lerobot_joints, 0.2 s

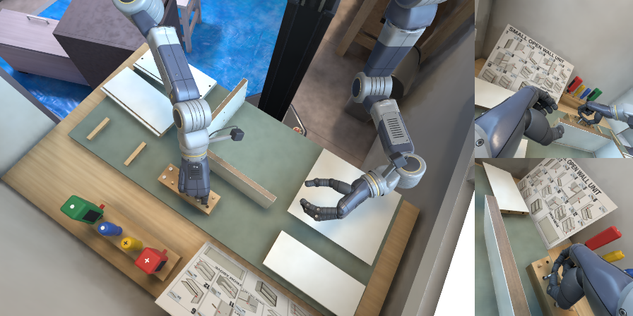R joints 30 68 -95 73 52 -45 30, 610 -69 105, 1 0 -100, 91 42 1, 0, tips 18 37 106, 20 54 107, 7 45 63, -10 43 56, -22 42 51. L joints 39 18 -18 85 75 -73 5, 537 184 200, 7 -94 -34, -100 -7 -1, 33, tips 15 -23 124, 21 -71 125, 4 -71 125, -13 -72 122, -28 -73 109. Torso joints 681. Base. Camera 762 39 840, -35 -7 -93, -38 92 7
{"right_j1.pos": 29.8, "right_j2.pos": 67.9, "right_j3.pos": -94.7, "right_j4.pos": 72.5, "right_j5.pos": 52.1, "right_j6.pos": -44.6, "right_j7.pos": 30.0, "right_grip.pos": 0, "right_thumb_x.pos": 17.5, "right_thumb_y.pos": 36.9, "right_thumb_z.pos": 105.9, "right_index_x.pos": 19.6, "right_index_y.pos": 54.5, "right_index_z.pos": 107.3, "right_middle_x.pos": 6.7, "right_middle_y.pos": 44.8, "right_middle_z.pos": 62.8, "right_ring_x.pos": -9.8, "right_ring_y.pos": 43.2, "right_ring_z.pos": 55.6, "right_little_x.pos": -22.0, "right_little_y.pos": 42.1, "right_little_z.pos": 50.9, "left_j1.pos": 39.2, "left_j2.pos": 17.9, "left_j3.pos": -17.7, "left_j4.pos": 84.7, "left_j5.pos": 74.9, "left_j6.pos": -72.8, "left_j7.pos": 4.7, "left_grip.pos": 35, "left_thumb_x.pos": 14.9, "left_thumb_y.pos": -22.9, "left_thumb_z.pos": 124.3, "left_index_x.pos": 20.9, "left_index_y.pos": -70.9, "left_index_z.pos": 125.1, "left_middle_x.pos": 4.1, "left_middle_y.pos": -71.2, "left_middle_z.pos": 125.1, "left_ring_x.pos": -12.5, "left_ring_y.pos": -71.5, "left_ring_z.pos": 121.5, "left_little_x.pos": -27.9, "left_little_y.pos": -73.3, "left_little_z.pos": 109.4, "t1.pos": 680.5, "forward.pos": 0.0, "left.pos": 0.0, "turn_left.pos": 0.0}

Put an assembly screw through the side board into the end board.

{"right_j1.pos": 31.8, "right_j2.pos": 69.0, "right_j3.pos": -93.2, "right_j4.pos": 74.7, "right_j5.pos": 54.5, "right_j6.pos": -47.4, "right_j7.pos": 30.2, "right_grip.pos": 1, "right_thumb_x.pos": 17.9, "right_thumb_y.pos": 40.5, "right_thumb_z.pos": 104.6, "right_index_x.pos": 20.0, "right_index_y.pos": 51.1, "right_index_z.pos": 105.7, "right_middle_x.pos": 6.7, "right_middle_y.pos": 44.6, "right_middle_z.pos": 63.1, "right_ring_x.pos": -9.8, "right_ring_y.pos": 43.6, "right_ring_z.pos": 55.4, "right_little_x.pos": -21.6, "right_little_y.pos": 42.1, "right_little_z.pos": 50.9, "left_j1.pos": 39.1, "left_j2.pos": 17.9, "left_j3.pos": -17.7, "left_j4.pos": 84.7, "left_j5.pos": 74.8, "left_j6.pos": -72.8, "left_j7.pos": 4.7, "left_grip.pos": 35, "left_thumb_x.pos": 14.5, "left_thumb_y.pos": -22.2, "left_thumb_z.pos": 124.6, "left_index_x.pos": 20.9, "left_index_y.pos": -71.0, "left_index_z.pos": 125.0, "left_middle_x.pos": 4.1, "left_middle_y.pos": -70.7, "left_middle_z.pos": 125.8, "left_ring_x.pos": -12.6, "left_ring_y.pos": -71.5, "left_ring_z.pos": 121.5, "left_little_x.pos": -27.6, "left_little_y.pos": -73.2, "left_little_z.pos": 109.4, "t1.pos": 680.5, "forward.pos": 0.0, "left.pos": 0.0, "turn_left.pos": 0.0}
